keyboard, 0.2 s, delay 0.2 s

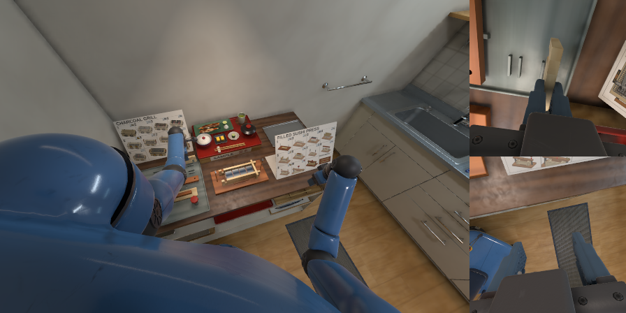R 376 634 328, 10 95 28, 95 -18 26, 64. L -314 827 589, 0 100 0, -31 0 95, 11. Base. Head 24 54. Camera 1742, 0 81 59, 100 0 0

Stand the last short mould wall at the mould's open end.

L> d32 r30 s10 e11 x11
